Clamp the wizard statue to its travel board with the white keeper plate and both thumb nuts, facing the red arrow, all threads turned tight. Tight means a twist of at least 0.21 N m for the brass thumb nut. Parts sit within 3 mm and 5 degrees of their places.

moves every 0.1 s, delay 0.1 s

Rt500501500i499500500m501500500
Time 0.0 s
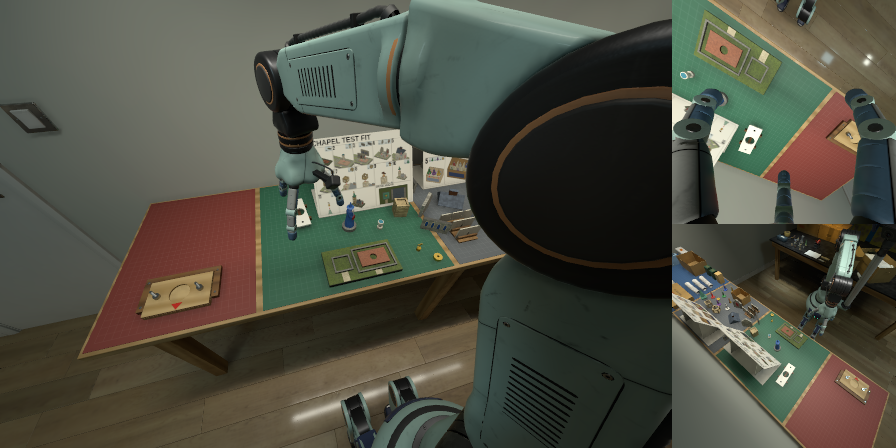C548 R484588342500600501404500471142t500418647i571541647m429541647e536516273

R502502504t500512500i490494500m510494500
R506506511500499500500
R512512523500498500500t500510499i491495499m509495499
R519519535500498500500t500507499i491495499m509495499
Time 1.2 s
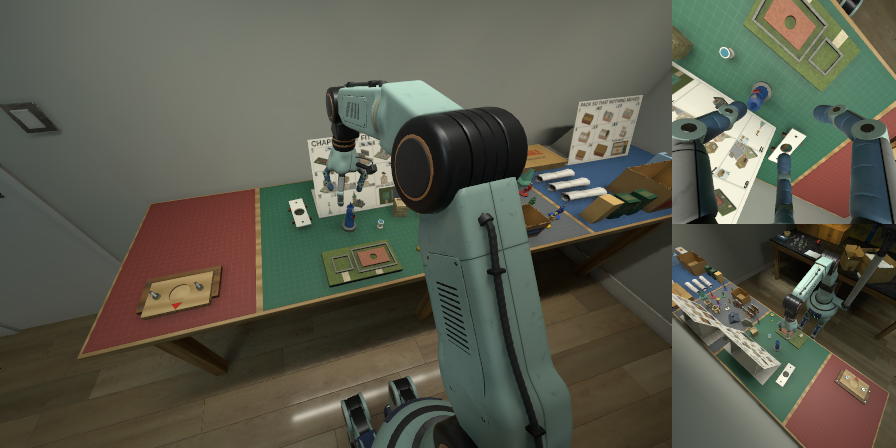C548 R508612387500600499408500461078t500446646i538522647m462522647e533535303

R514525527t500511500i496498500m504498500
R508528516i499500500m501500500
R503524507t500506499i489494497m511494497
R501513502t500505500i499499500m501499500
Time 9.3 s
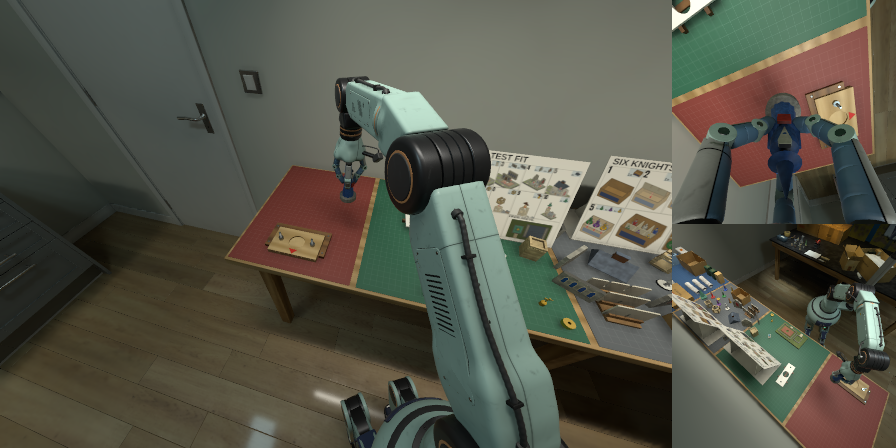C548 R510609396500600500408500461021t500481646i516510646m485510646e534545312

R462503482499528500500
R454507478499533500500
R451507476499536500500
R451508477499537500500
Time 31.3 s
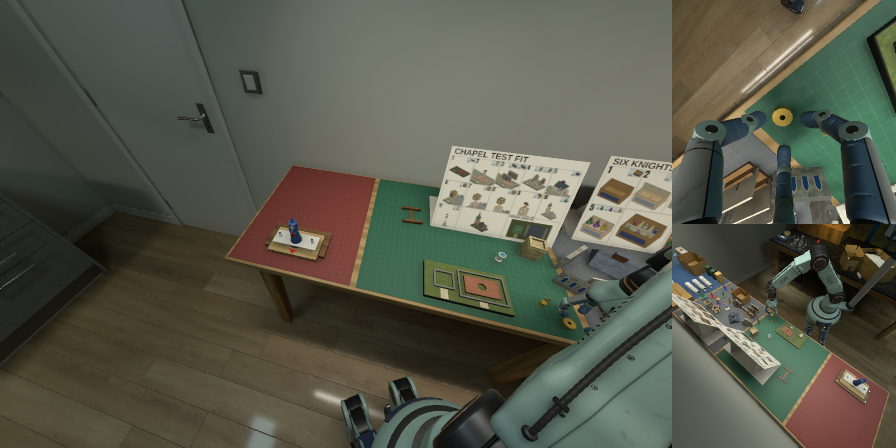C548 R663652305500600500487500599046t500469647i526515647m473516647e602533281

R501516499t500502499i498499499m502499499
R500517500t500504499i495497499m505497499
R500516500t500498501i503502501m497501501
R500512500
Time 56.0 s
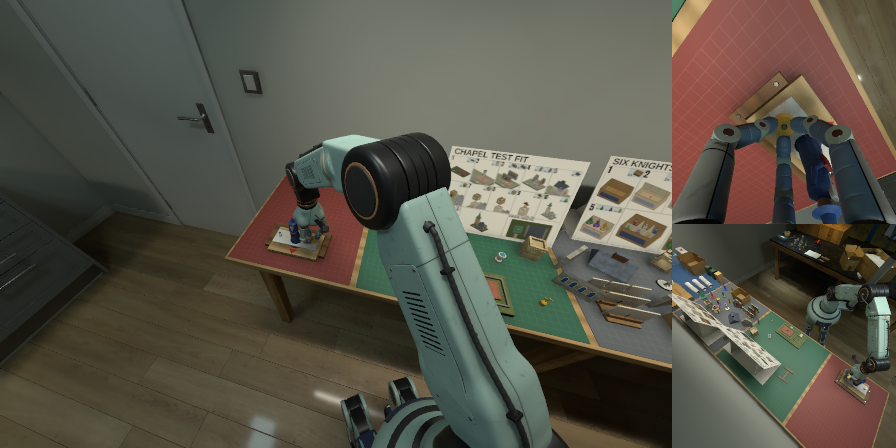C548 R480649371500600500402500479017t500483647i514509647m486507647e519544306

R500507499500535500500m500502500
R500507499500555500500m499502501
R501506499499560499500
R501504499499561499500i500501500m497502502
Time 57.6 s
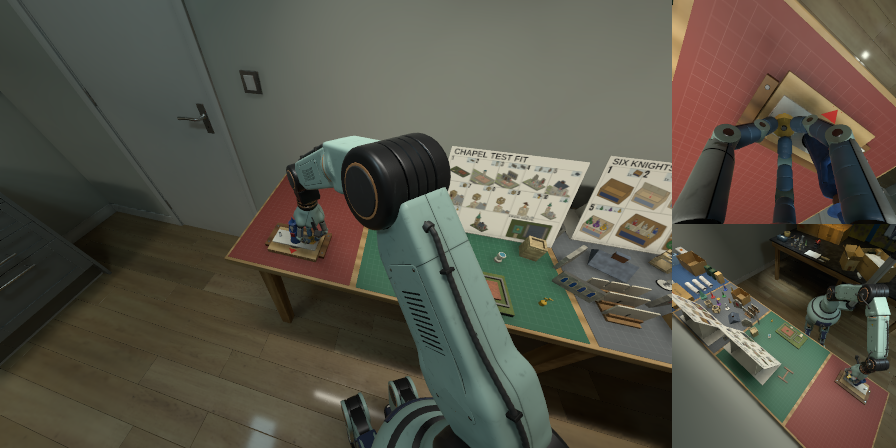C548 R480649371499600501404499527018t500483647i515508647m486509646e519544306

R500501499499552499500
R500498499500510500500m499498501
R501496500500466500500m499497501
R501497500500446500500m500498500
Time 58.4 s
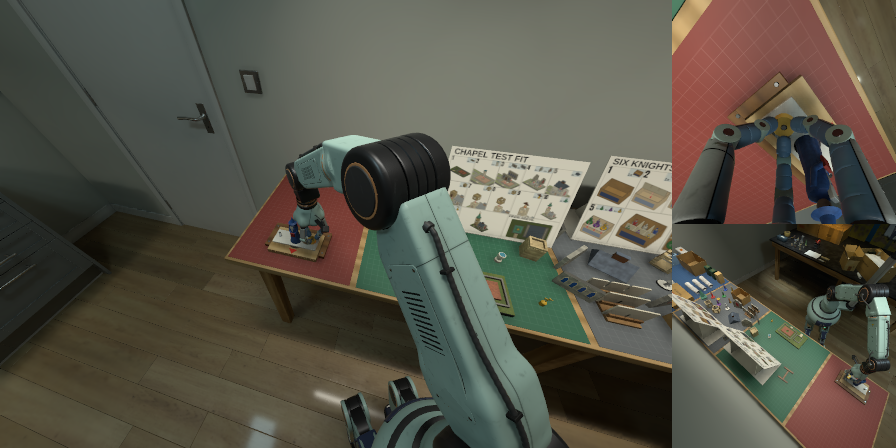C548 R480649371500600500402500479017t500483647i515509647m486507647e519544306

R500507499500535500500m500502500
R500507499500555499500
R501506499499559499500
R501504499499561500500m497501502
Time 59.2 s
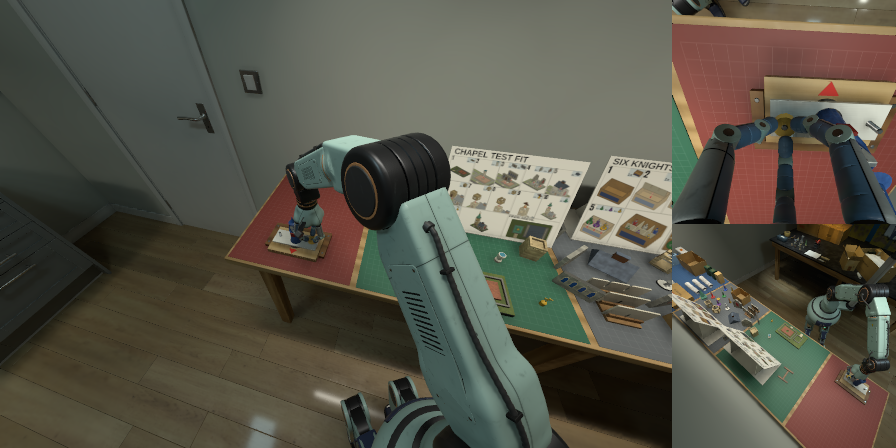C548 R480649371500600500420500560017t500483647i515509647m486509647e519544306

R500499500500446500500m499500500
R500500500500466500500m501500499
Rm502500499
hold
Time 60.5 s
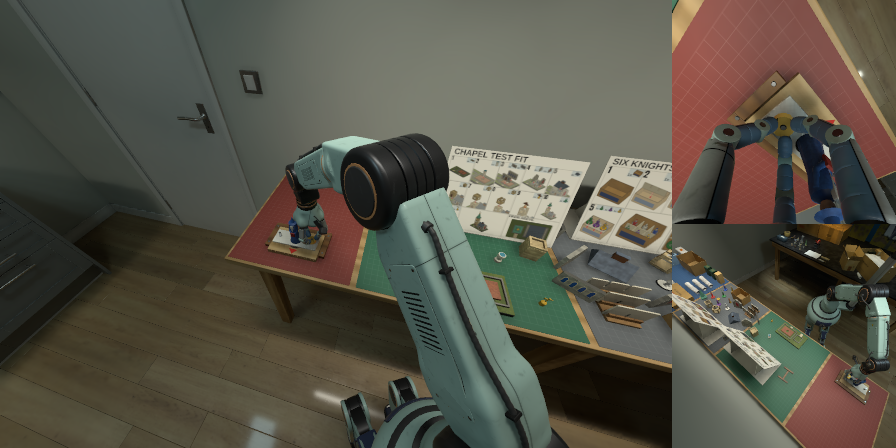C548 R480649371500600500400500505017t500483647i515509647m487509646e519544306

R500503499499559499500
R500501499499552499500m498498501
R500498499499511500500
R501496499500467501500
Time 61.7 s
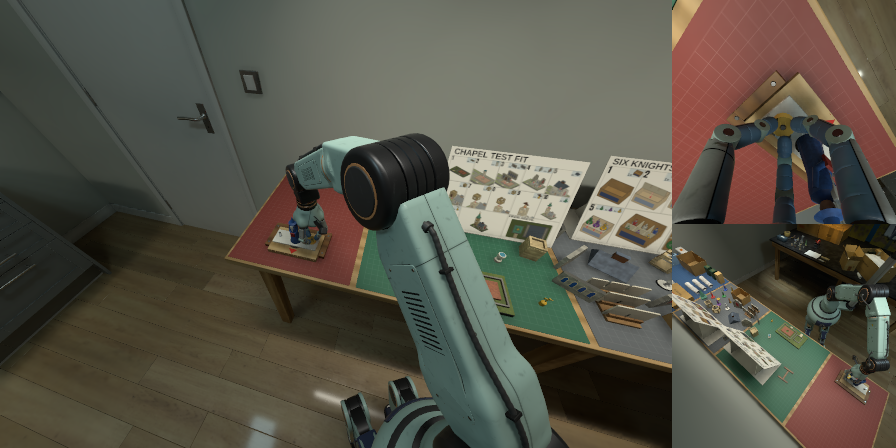C548 R480649371499600501400499504017t500483647i515509647m487509646e519544306

R501503499499561500500
R501501499499552500500
R500498499500510500500m498498501
R500496499500467500500
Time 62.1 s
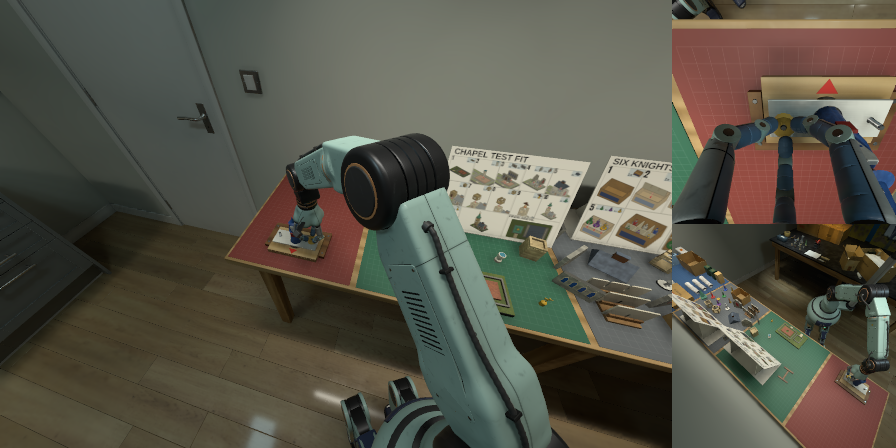C548 R480649371500600500429500571018t500483647i515509647m486510647e519544306

R500496500500447500500m499498500
R500499500500443500500m501500499
R500502500499442500500
R500504500499449500500
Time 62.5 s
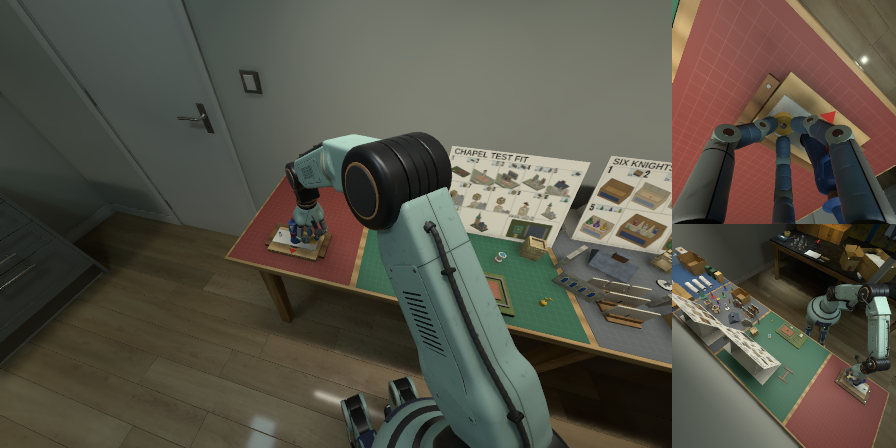C548 R480648371500600500400500500018t500483647i515509647m485508647e519544305

R500506500500490500500
R500506500500534500500
R501506499500555499500m499501501
R501505499500560499500m498500502
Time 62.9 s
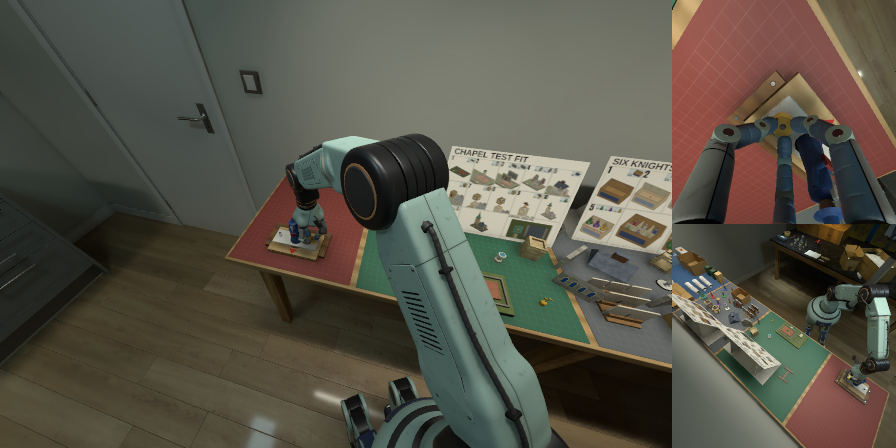C548 R479649372499600500400499504017t500483647i515509647m487509645e519545306

R501504499499561499500
R501502499499551500500m497500503
R501499499499510500500
R501497499499467500500m497499502
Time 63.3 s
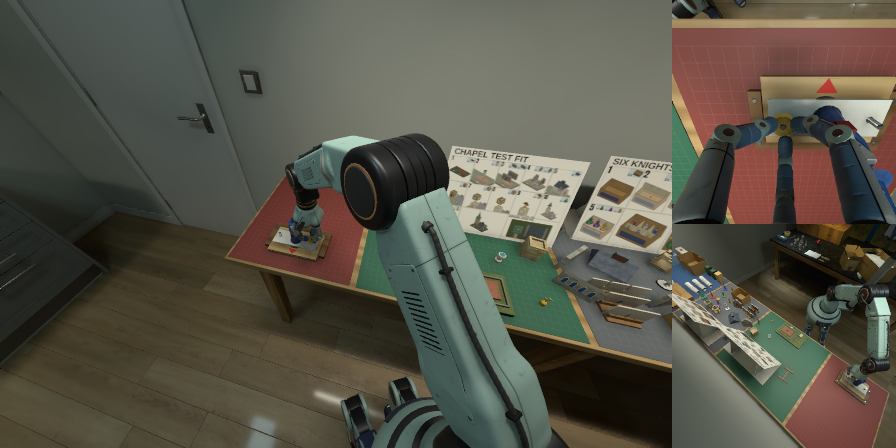C548 R480649371500600500429500570017t500483647i515509647m487510646e519544306

R500498500500447500500
R500499500500441500500
R500502499499442500500m501500499
R500504500499450500500
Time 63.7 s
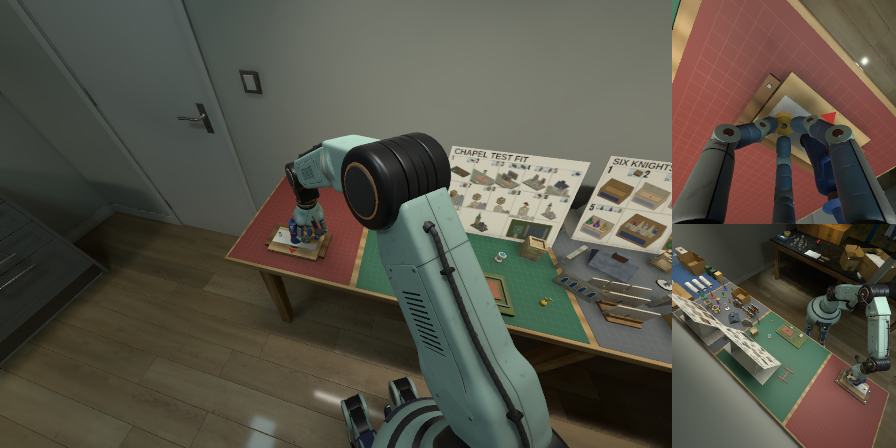C548 R480648371500600500400500499018t500483647i515509647m484508648e519544306

R500505500500491500500
R500506500501535500500
R500505499500555500500
R500505500500560500500
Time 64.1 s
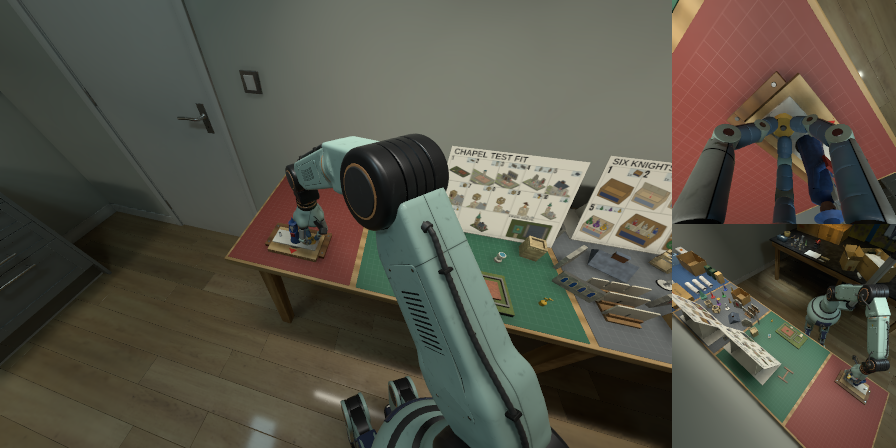C548 R480650371500600500400500504017t500483647i515508646m486509646e519545306

R501503500500561499500
R501501499499552499500m499499501
R500498500499510500500m499498501
R500496500500466500500i499501500m499497500
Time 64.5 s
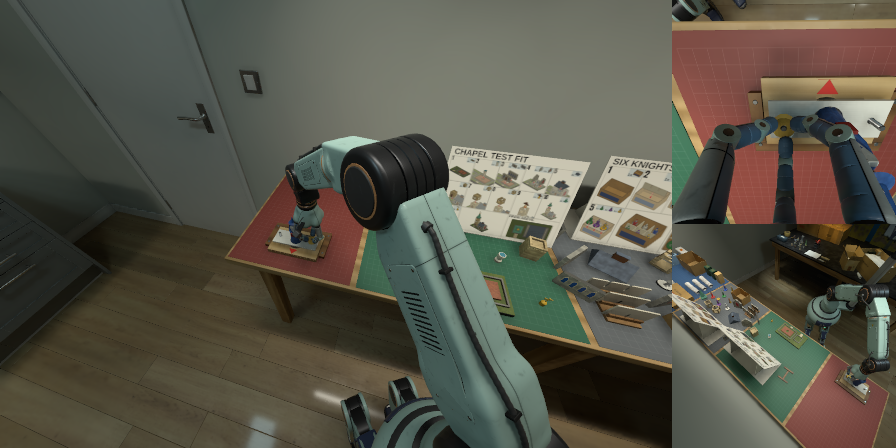C548 R480649371500600500430500571018t500483647i515508647m486510647e519544306

R500496500500446501500
R500499500500442501500
R500502500500442500500i500499500m500501500
R500504500500450500500m500501500
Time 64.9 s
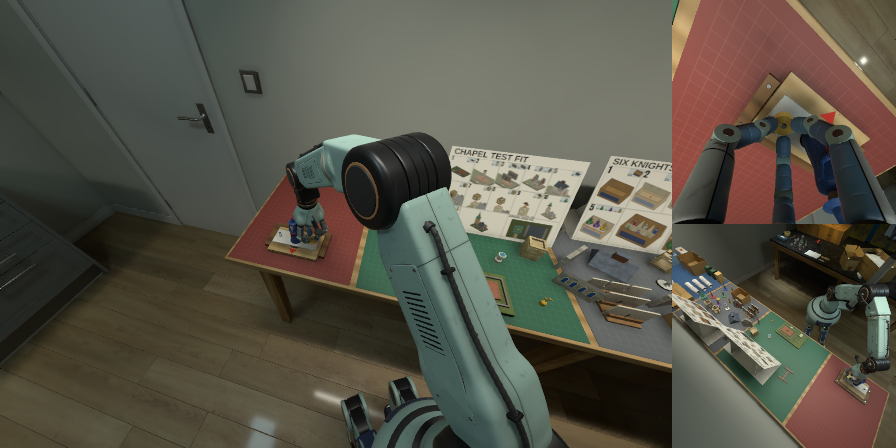C548 R480648371500600500400500499017t500483647i514509647m485508647e519544306

R500506500500491500500
R500506500500534500500
R500505499500555499500
R500505499500560499500
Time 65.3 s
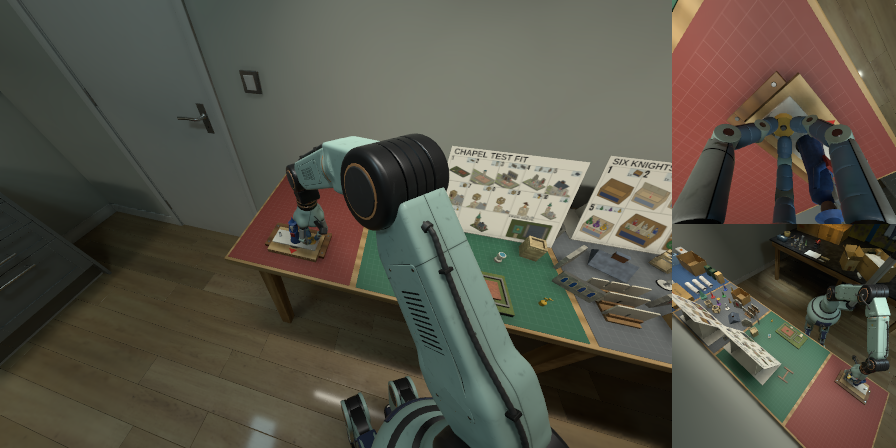C548 R480650371500600500400500505017t500484646i515508647m486509646e519544306

R500503499500560500500
R500501499499553500500m499499501
R501498500499510500500i500501500
R501496500500466500500m499497500
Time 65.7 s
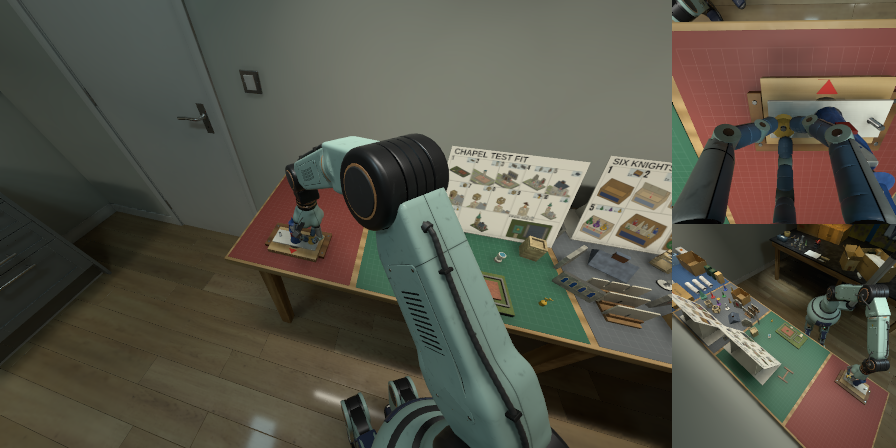C548 R480649371500600500430500571018t500483647i514508647m486510647e519544306

R500496500500446500500
R500499500500442500500m501500500
R500502500500441500500
R500504500499450500500
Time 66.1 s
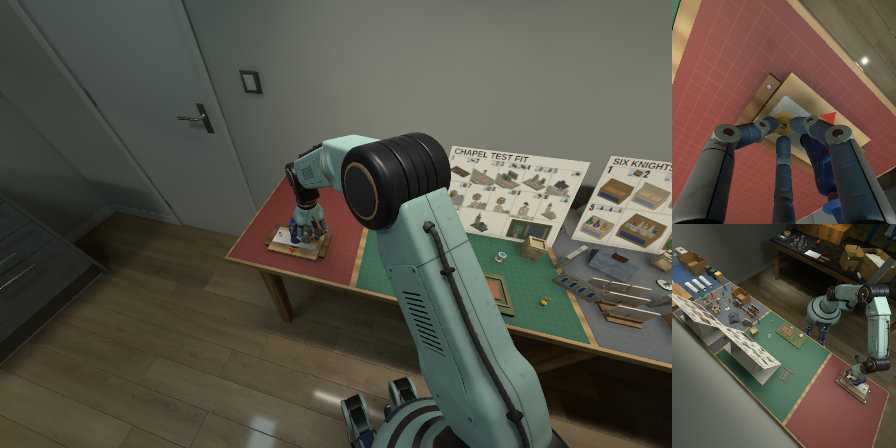C548 R480648371500600500400500499017t500483647i514509646m485508647e519544306

R500506500500491500500
R500506500500535500500
R500505499500555500500
R500505499500560500500m498499500
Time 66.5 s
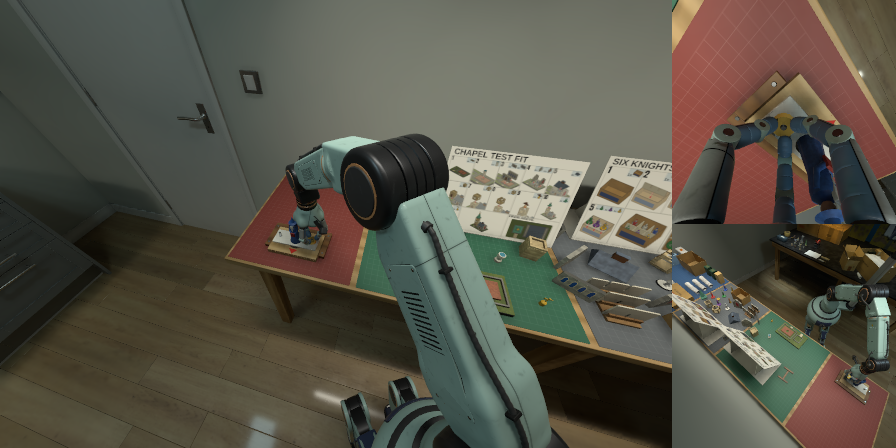C548 R480650371500600500400500504017t500483647i514509646m487509646e519545306

R500503499499561499500
R500501499499553500500
R500498499500511500500i500499501
R501496499500466500500m498498501
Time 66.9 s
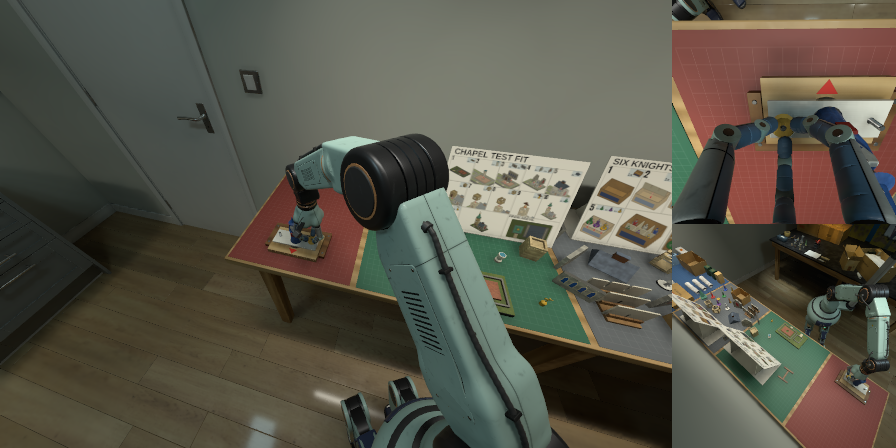C548 R480649371500600500429500571018t500483647i514509646m486509646e519544306

R500496500500446500500m500500501
R500498501500447500500i500500499m501500500
R500500501499466500500
R500501500499487500500
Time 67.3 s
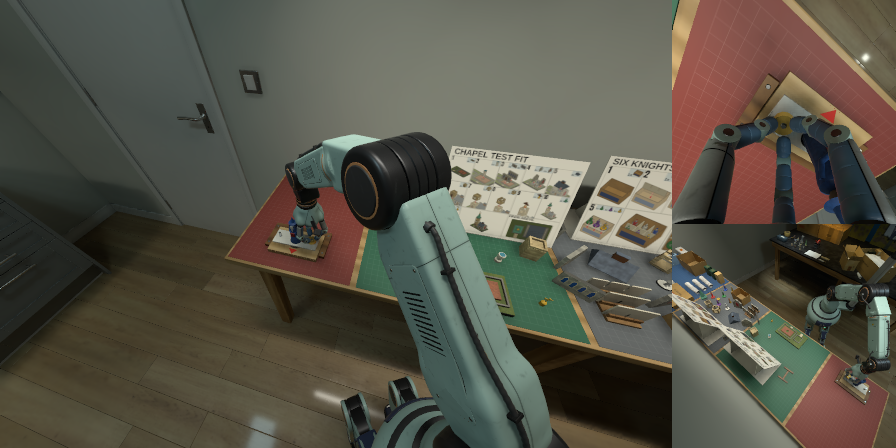C548 R480648371500600500400500507017t500483647i514508647m485508647e519544306

hold
hold
R500502500500476500500
R501504500500459500500
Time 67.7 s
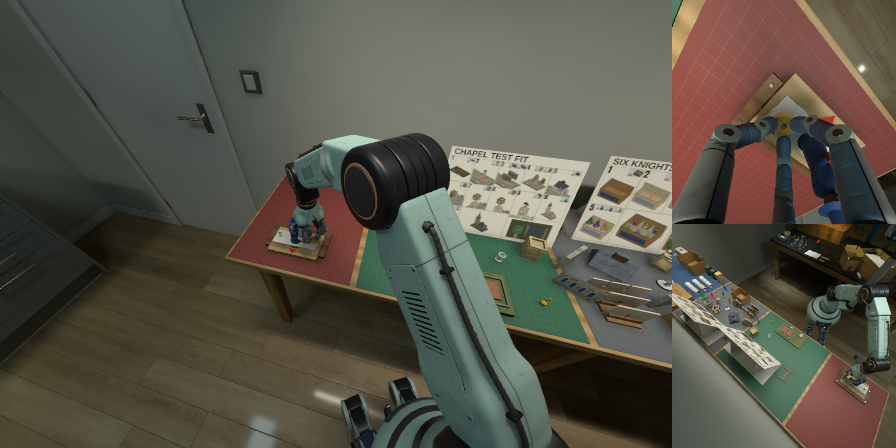C548 R480648371500600500400500497017t500483647i514508646m485508647e519544306

R500506499500492500500
R500506499500536500500
R501506499500556500500
R501505499500559500500
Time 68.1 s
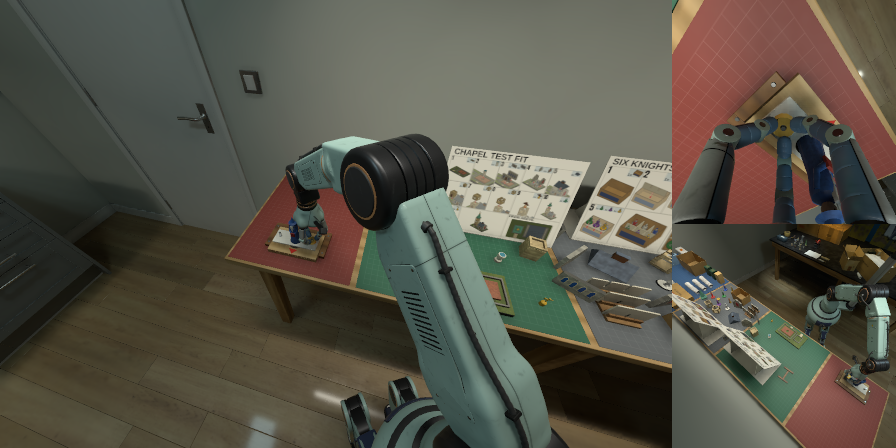C548 R480650371500600500400500505017t500483647i515508646m486509646e519545306

R500503499500560499500
R500501499499551499500m499499501
R500499499499510500500m499498501
R501496500499466501500
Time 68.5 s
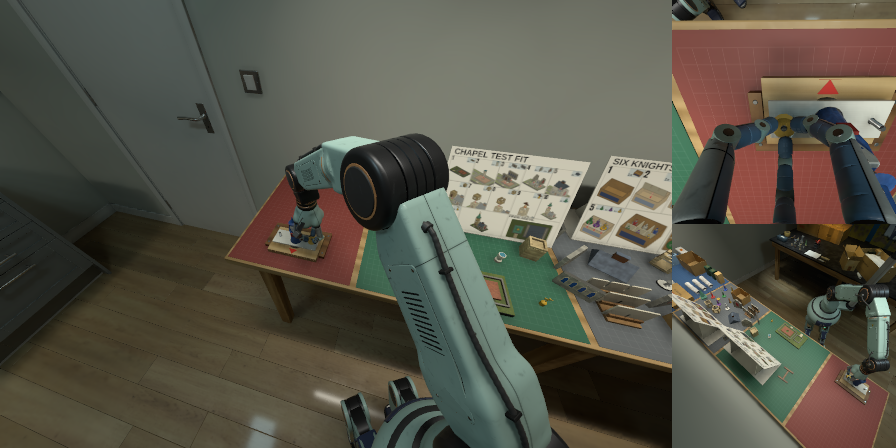C548 R480649371500600500430500571018t500483647i515508646m486510646e519544306

R501497500500446501500
R500499500500442500500
R499502500500441500500
R499504500500450500500
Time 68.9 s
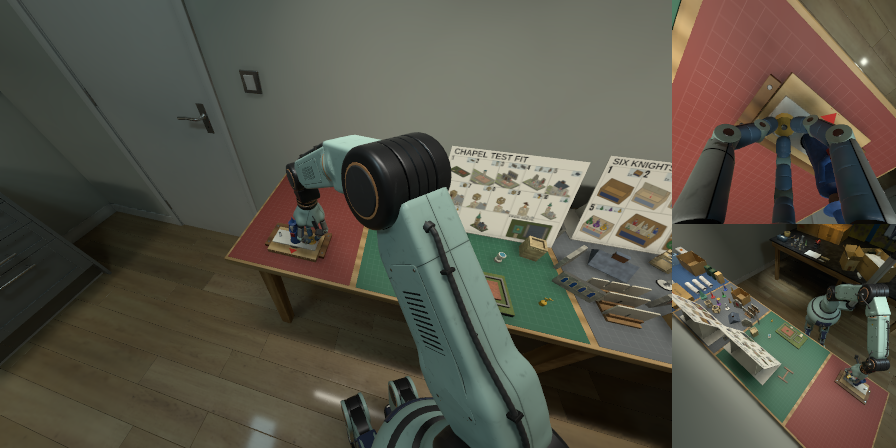C548 R480649371500600500400500499018t500483647i515508646m485508647e519544306

R500505500500492500500m500501500
R500507499500535500500m501503500
R501507499500555499500
R501506499499559499500
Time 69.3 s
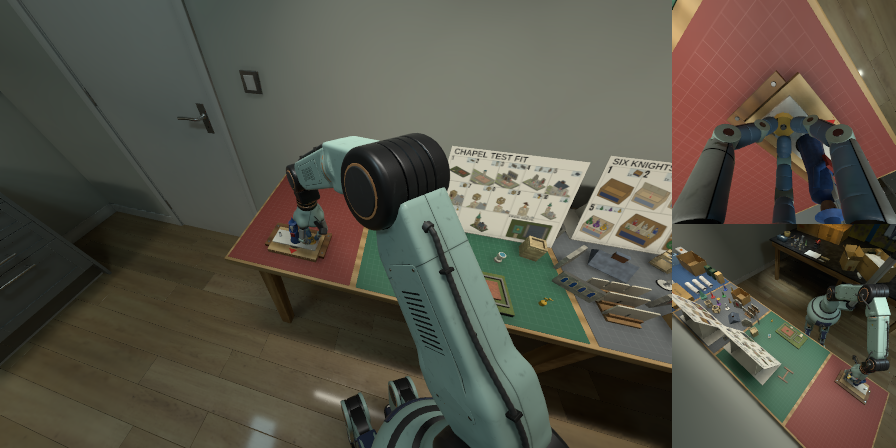C548 R480650371499600501400499505016t500483647i515508646m488508645e519544306

R501504499499559500500m497501502
R501502499499551500500
R500499499499512500500m496500503
R500497499499466500500m495499503
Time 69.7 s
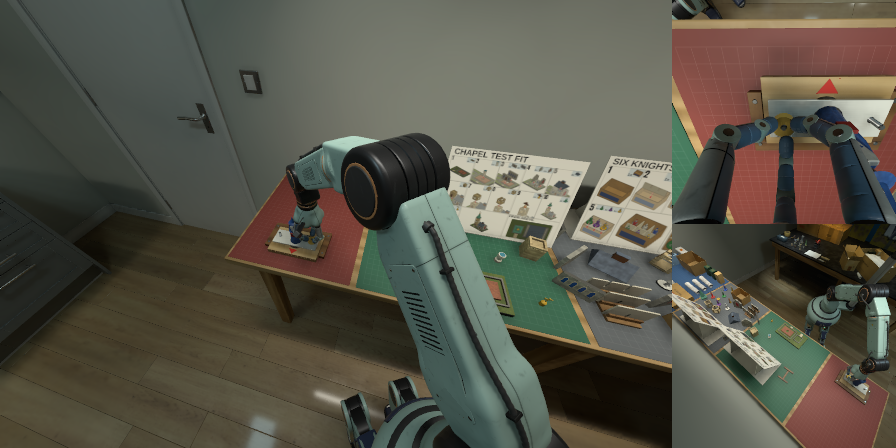C548 R480649371500600500429499571017t500483647i515508646m488510645e519544306

R501497500500446500500
R501499500500441500500m499499500
R500502500500442500500m501499499
R499504500500449500500
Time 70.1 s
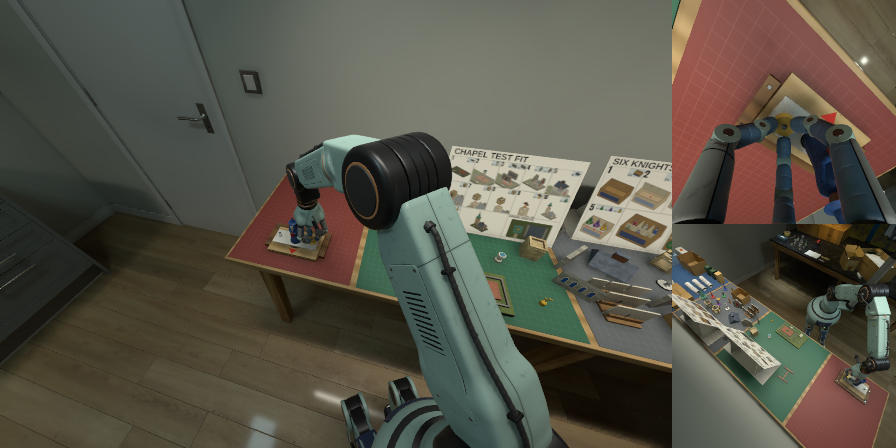C548 R480649371500600500400500499019t500483647i515508646m484509648e519544306

R500506500500491500500m501500499
R500506500500535500500
R500506499499555499500
R500505499499560499500
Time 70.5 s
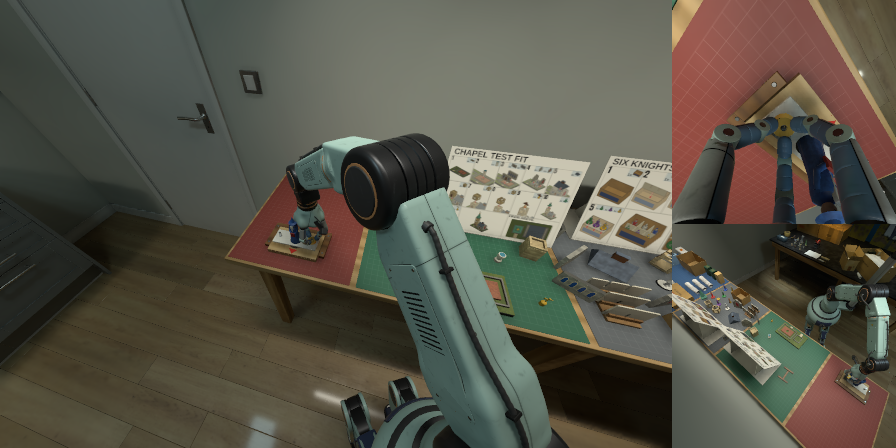C548 R480650371500600501400500505017t500484646i515508646m486509646e519544306

R500503499500560500500i500500501
R500501499500552500500
R500498499499510500500m499499501
R501496500499466500500
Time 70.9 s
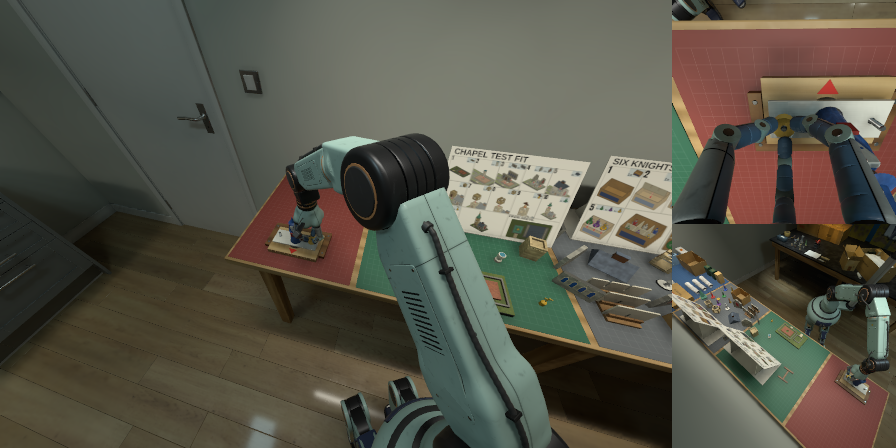C548 R480649371500600500429500571018t500483647i515508647m486509646e519544306

R501497500500447500500
R500499500500441500500m501500500
R499502500500441501500
R500504500500449501500
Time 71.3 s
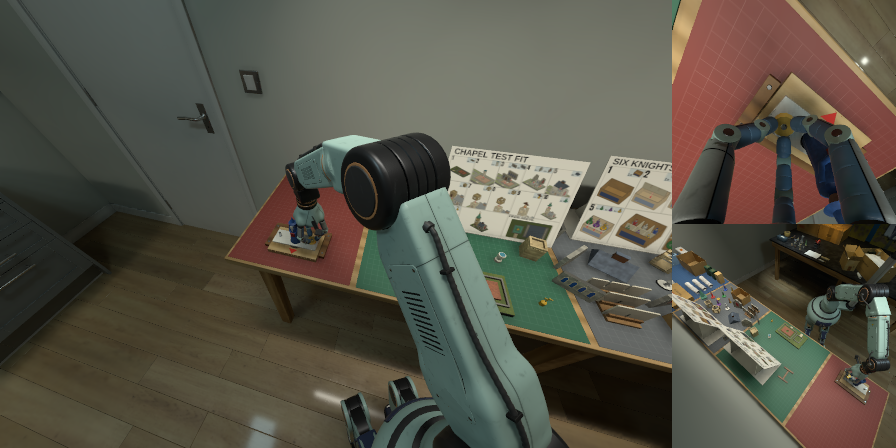C548 R480649371500600500400500500018t500483647i515508647m485508647e519544306

R500505500500490500500
R500506500500535499500
R500506499500555499500
R501505499500559500500i499500499
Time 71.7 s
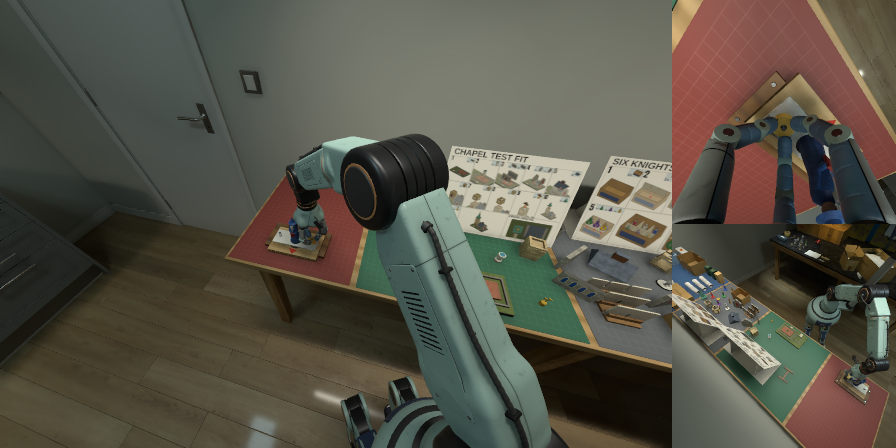C548 R480650371500600501400500505017t500483647i515508647m487509646e519545306

R501504499499560500500
R500501499499552500500m498499501
R500499499499510499500m498498501
R500497499499466500500
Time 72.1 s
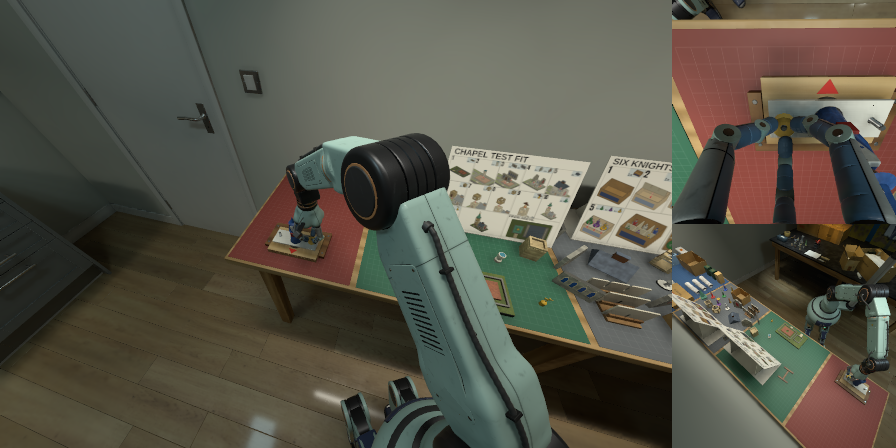C548 R480649371500600500430500571017t500483647i515508646m486510647e519544306

R500497500500446500500m499498500
R500498500500443500500
R500501500500442500500m501500499
R500504500500450501500
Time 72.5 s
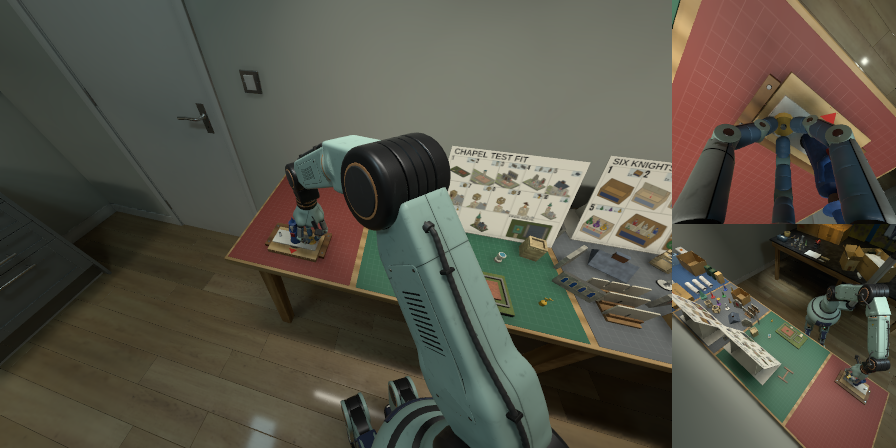C548 R480649371500600500400500499018t500483647i514508646m484507647e519544306

R500506500500491500500m501501500
R500507500500535499500
R500507499499555499500
R501506499499560500500m498501502
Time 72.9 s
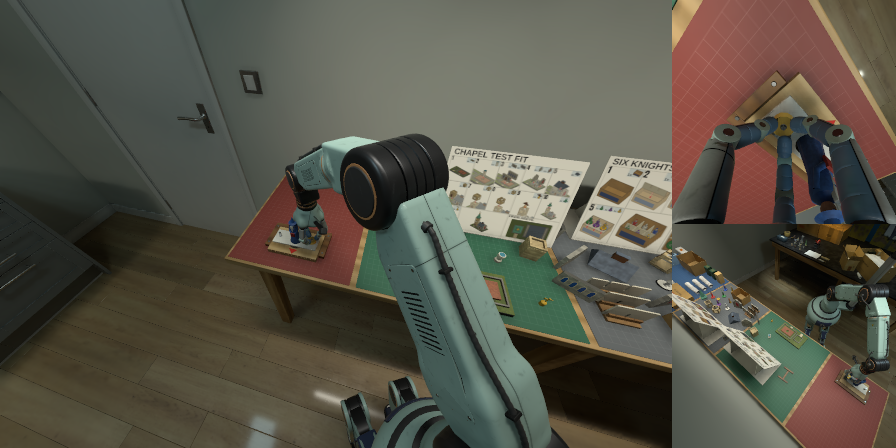C548 R480650372500600501400500504016t500483647i514508646m488508645e519544306

R501504499499560500500m497501502
R501502498499553499500m497501503
R500499498499511499500m496500503
R500497499499466500500
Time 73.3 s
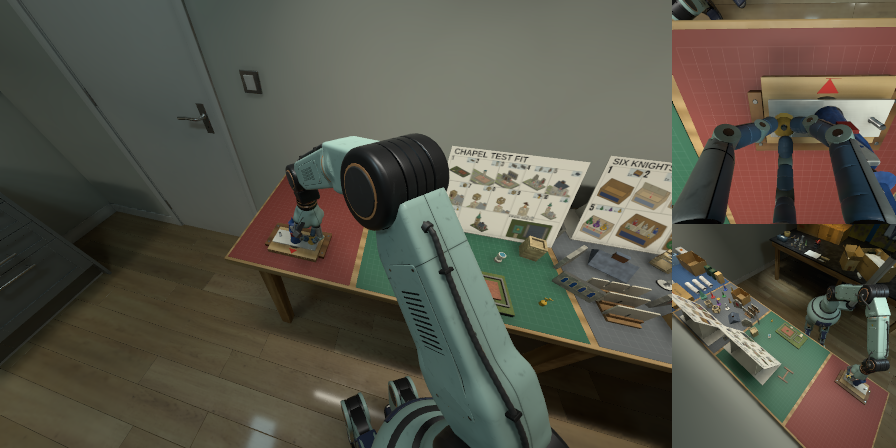C548 R480649371500600500430500571017t500483647i514508646m487510646e519544306

R500498500500446501500m497500502
R500500500500443501500m499500500
R500502500500441500500m501500499
R500504500500449500500
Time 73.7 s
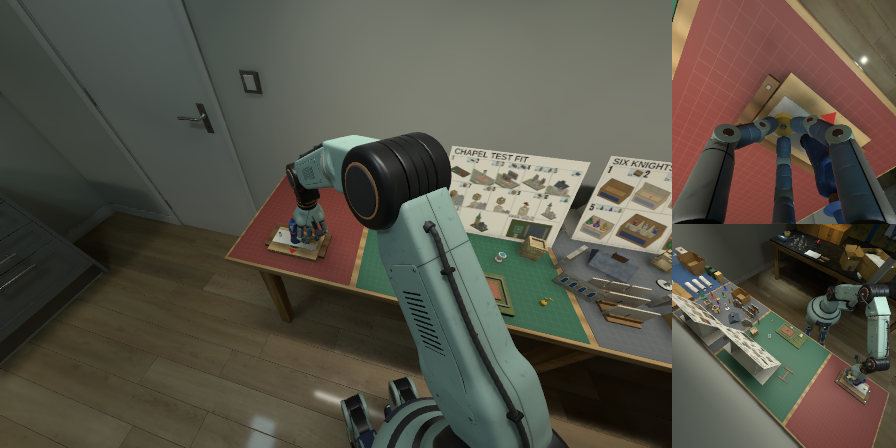C548 R480649371500600500400500500018t500483647i514508646m484509648e519544306

R500505500500491500500m501500499
R500506500500535500500
R501506499499554499500
R501505499499559499500
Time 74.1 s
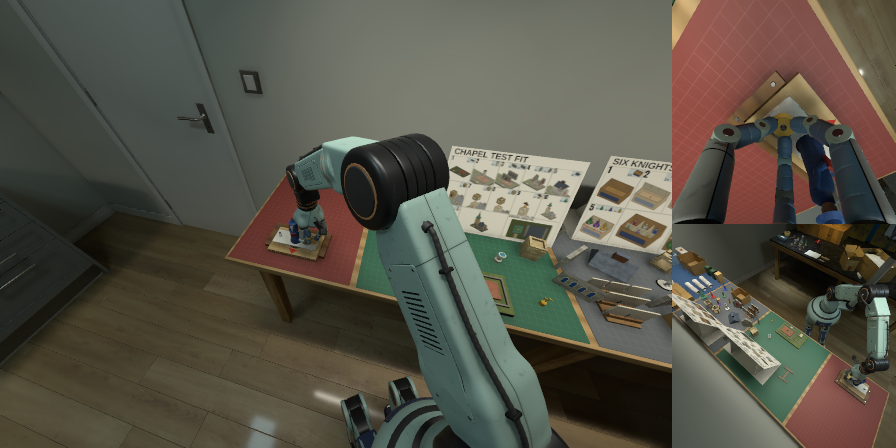C548 R480650371499600501400499505017t500483647i514508646m486509646e519544306

R501503499499560499500
R501501499500552500500i500500501m499498501
R500499499500510500500
R500496499499467500500
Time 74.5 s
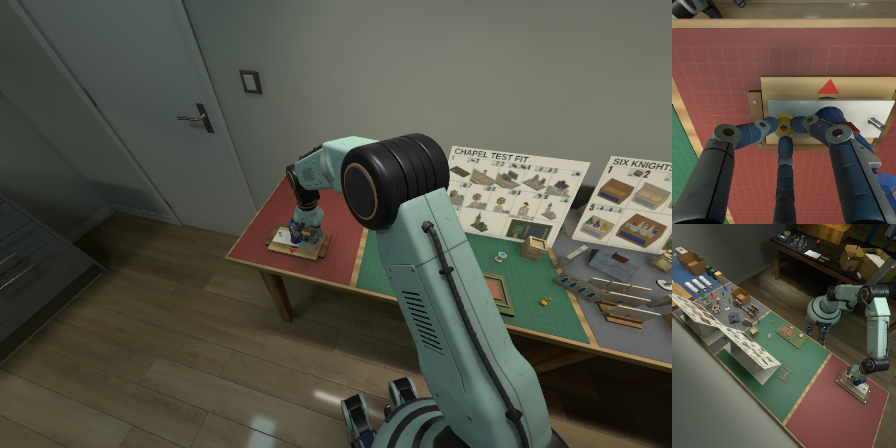C548 R480650371500600501429499571018t500483647i515508647m486510646e519544306

R500497500499447500500
R500498500500445500500
R500500500500465500500
R500500500m501500500
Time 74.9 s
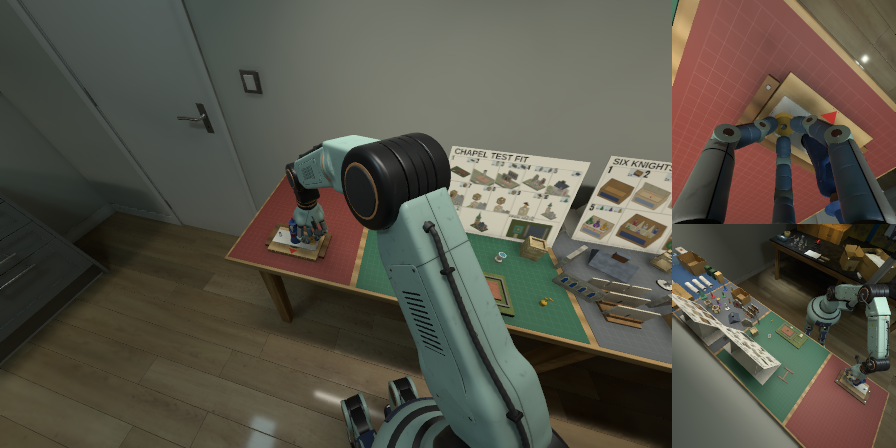C548 R480649371500600500400500507018t500483647i515508647m485508647e519544306

hold
R500500500500500500500
hold
R500500500500496500500
R500502500500475500500
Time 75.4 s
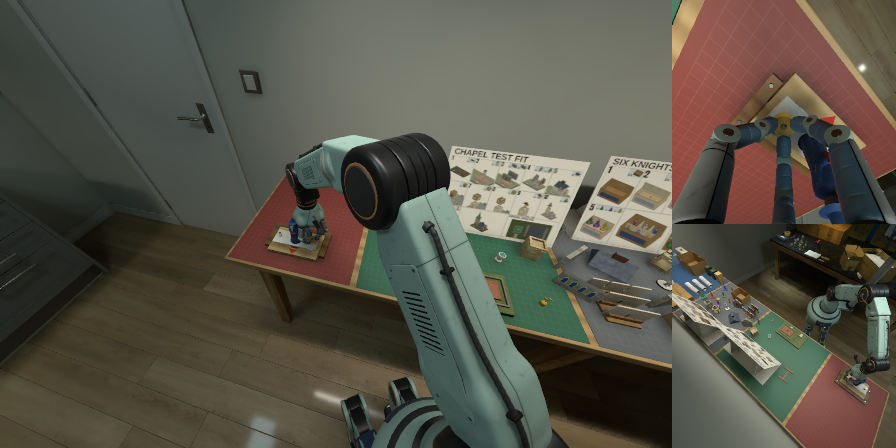C548 R480649371500600500400500502017t500483647i515508647m486508647e519544306

R500504500500462500500
R500506500500493500500
R500507500500535500500i500500499m500502500
R501507499500555500500m499502501
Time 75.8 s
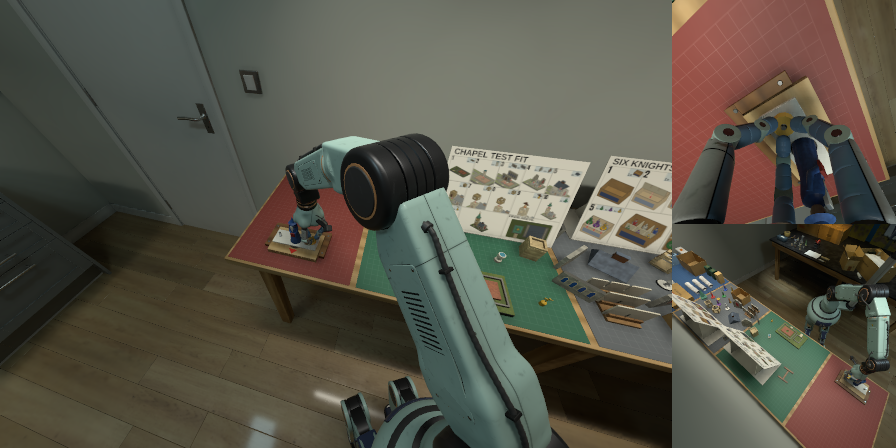C548 R480650371500600501401500484016t500483647i515508647m487507646e519544306

R501506499499560499500m497501502
R501504499499560499500m496501502
R501502499499553500500
R501499499499510500500m495501503
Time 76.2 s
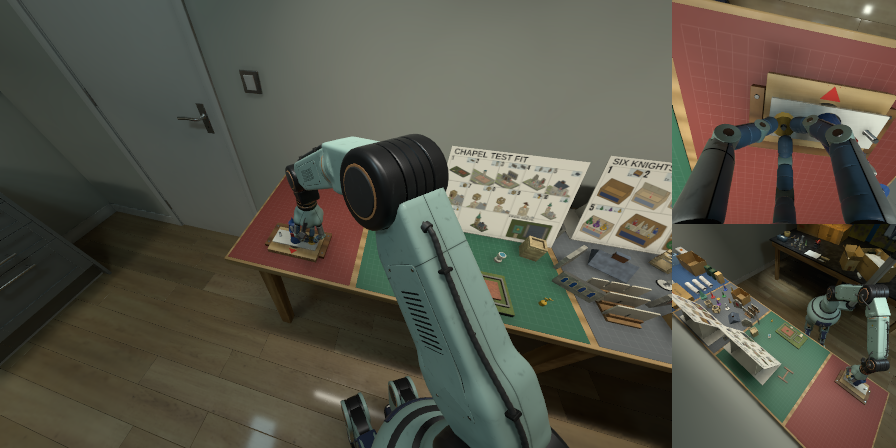C548 R480650371500600501423500564016t500483647i514508646m488509645e519545306

R501497499499467500500m495500503
R500497500500446500500m495500502
R500499500500441500500m499500500
R500502500499442500500m501499499
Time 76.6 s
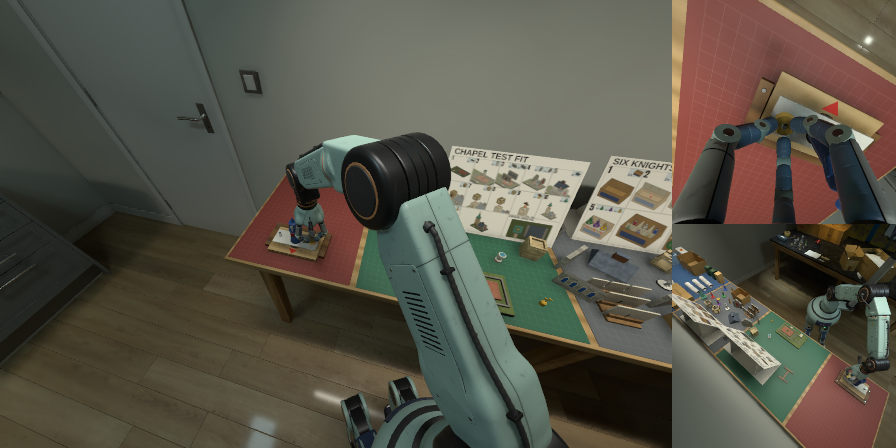C548 R480649371500600500402500522019t500483647i514508646m483509648e519544306

R500504500499449500500m502499499
R500506500500490500500
R500506500500536500500
R500506499500556500500m501500500
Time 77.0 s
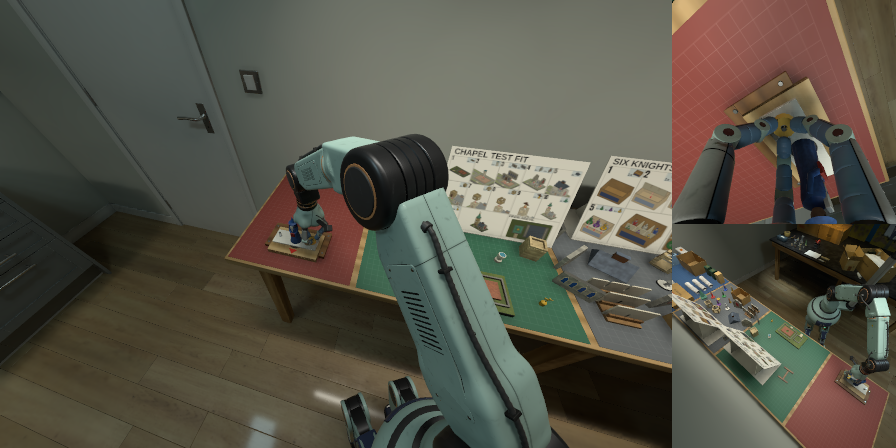C548 R480650371500600500401500484018t500483647i515508646m485509646e519545306

R500505499500560499500i500501501
R501503499500560499500
R501501499500552500500
R500499500499511500500i499502501m501498500
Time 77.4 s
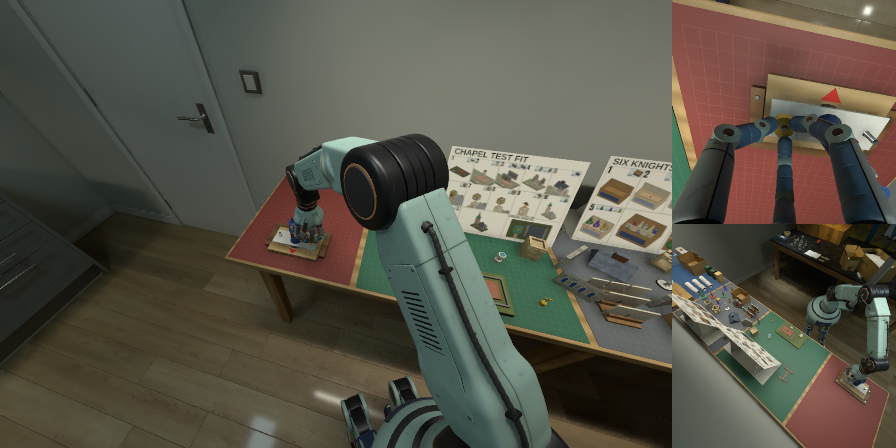C548 R480650371500600501423500564018t500483647i515507646m485510646e519544306

R500496500499467500500
R500497500500446500500
R500499500500441500500i500499500m500499500
R500501500500441500500m499500500
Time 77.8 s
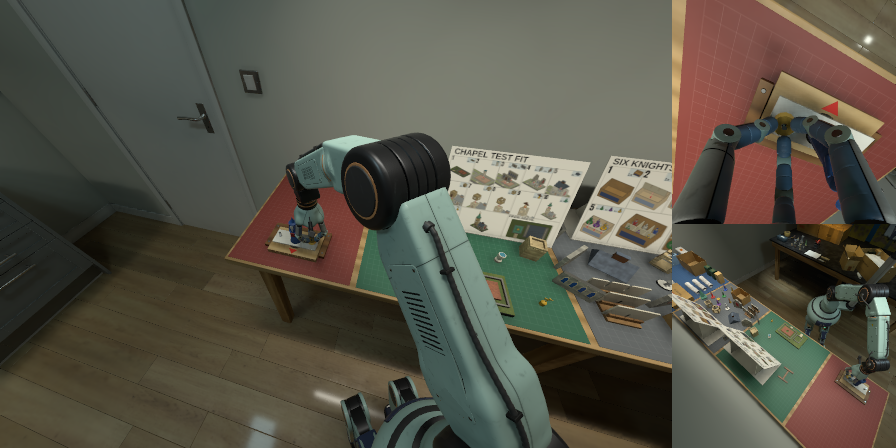C548 R480649371500600500402500522017t500483647i514509647m486508646e519544306

R500504500500449500500
R500506500500491500500
R500507499500535500500
R500506499500555500500
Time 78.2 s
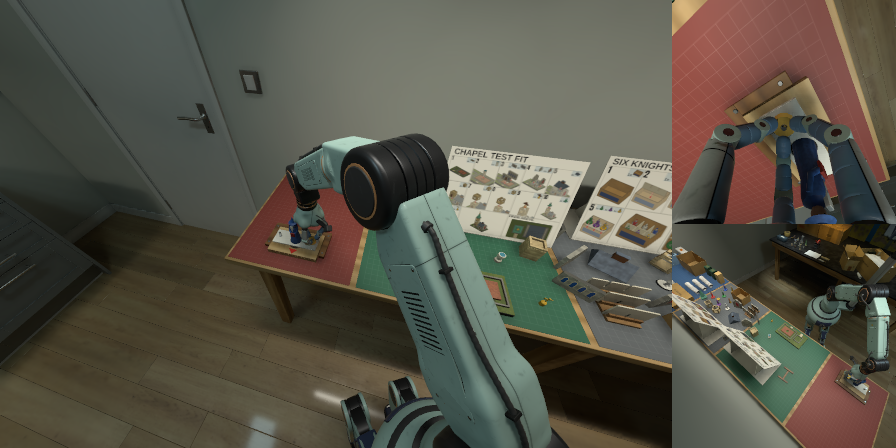C548 R480650371500600501401500484017t500483647i515507647m486507645e519544306

R501506500499560500500i499502500m499501502
R501504500499561499500
R501502499499552499500i499503500m498502503
R500500499499511500500
